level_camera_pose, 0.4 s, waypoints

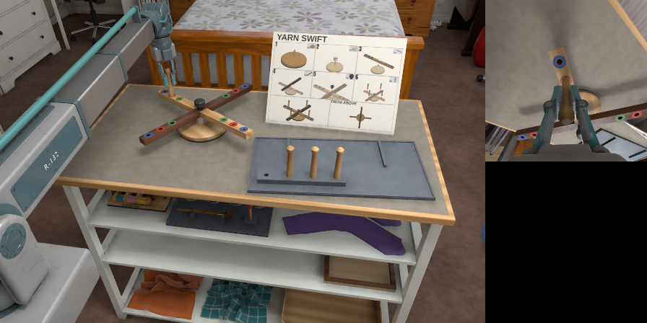R -280 655 1278, 4 100 -4, 87 -1 49, 15. Base. Camera 778, -2 62 78, 100 4 0
R430664569504600496587499549015 B500500500

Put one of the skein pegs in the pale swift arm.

R430662569501600498587500549000
